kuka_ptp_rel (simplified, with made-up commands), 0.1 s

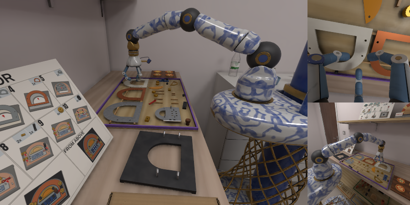R joints 28 61 6 49 -6 70 -93, 623 -281 54, 0 -2 -100, 35 94 -2, 45, tips 0 -31 135, 26 15 134, -26 15 134. Torso joints 550. Base. Camera 451 669 348, 5 -90 -42, -100 -6 1

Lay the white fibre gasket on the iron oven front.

PTP_REL {A1 0.49, A2 0.57, A3 -1.64, A4 -1.11, A5 1.69, A6 1.36, A7 7.70}
GRIP(46.1)
SET_thumb({thumb_x 0.0, thumb_y -3.7, thumb_z 1.0})
SET_index({index_x 3.7, index_y 1.7, index_z -0.3})
SET_middle({middle_x -4.0, middle_y 1.8, middle_z -0.2})
